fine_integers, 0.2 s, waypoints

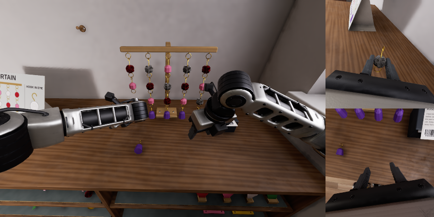R 376 -241 930, 34 0 -94, 0 -100 0, 56. L 606 57 892, 67 54 -52, 63 -78 0, 31. Base. Head -18 35. Camera 124 -27 1248, 78 -25 -58, -31 -95 0
37638,-24068,93037,30922,24,5437,5604,60594,5694,89195,-23427,-8272,-13237,3113,0,0,0,-3127,6146

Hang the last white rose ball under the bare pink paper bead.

37629,-24071,93029,30918,23,5432,5604,61252,2762,90043,-23999,-4687,-16151,2771,-1,1,3,-3131,6146
